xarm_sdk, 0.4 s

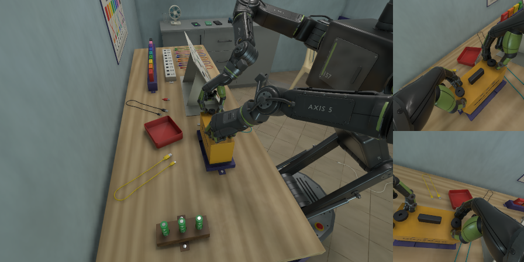R 510 -72 140, 7 30 -95, 96 -28 -2, 32, tips 15 24 125, 24 70 125, 6 70 125, -10 40 65, -21 40 58. L 509 68 140, -10 -27 -96, -95 32 1, 32, tips 15 -23 124, 24 -71 126, 6 -70 125, -10 -40 65, -21 -39 59. Base. Camera 671 503 566, -13 -73 -67, -98 18 0
right.set_servo_cartesian([509.6, -71.6, 140.3, -178.8, -18.0, 73.3])
right.set_gripper_position(281)
right.move_thumb(14.7, 23.6, 124.7)
right.move_index(23.7, 70.3, 125.4)
right.move_middle(6.0, 70.4, 125.3)
right.move_ring(-9.8, 40.1, 64.8)
right.move_little(-21.5, 39.6, 58.3)
left.set_servo_cartesian([508.6, 68.2, 139.8, 179.5, -17.0, -108.4])
left.set_gripper_position(286)
left.move_thumb(15.1, -23.1, 124.2)
left.move_index(23.5, -70.7, 125.6)
left.move_middle(5.9, -70.2, 125.1)
left.move_ring(-9.5, -40.4, 65.3)
left.move_little(-21.0, -39.1, 58.9)
base.move(0.0, 0.0, 0.0)

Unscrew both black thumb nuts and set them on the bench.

right.set_servo_cartesian([509.6, -69.7, 138.9, -178.6, -16.7, 28.8])
right.set_gripper_position(282)
right.move_thumb(14.6, 23.7, 124.8)
right.move_middle(5.9, 70.8, 125.5)
right.move_ring(-9.8, 40.1, 65.0)
right.move_little(-21.2, 39.5, 58.5)
left.set_servo_cartesian([511.2, 68.5, 140.3, 180.4, -17.2, -128.9])
left.set_gripper_position(293)
left.move_thumb(15.3, -23.1, 124.3)
left.move_index(23.9, -71.2, 125.8)
left.move_middle(5.7, -71.3, 125.3)
left.move_ring(-9.6, -40.5, 65.3)
left.move_little(-21.4, -39.1, 59.7)
